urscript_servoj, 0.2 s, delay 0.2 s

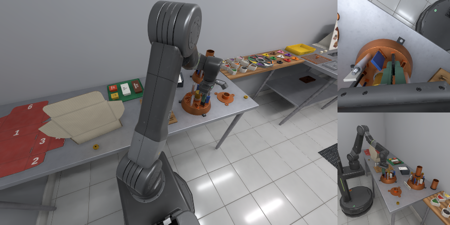R joints 55 40 78 0 62 96, 309 -474 105, 0 0 -100, -49 87 0, 5. Torso joints 418. Base. Head -26 49. Camera -100 -36 636, 59 -28 -76, -43 -90 0
servoj([0.9626, 0.6907, 1.3654, -0.0041, 1.0871, 1.6742])
rq_move(243)
set_torso([0.418])
set_base([0.000, 0.000, 0.0000])
set_head([-0.4495, 0.8632])

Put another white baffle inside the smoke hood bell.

servoj([0.9628, 0.6911, 1.3666, -0.0032, 1.0861, 1.6736])
rq_move(222)
set_base([0.000, 0.000, 0.0001])
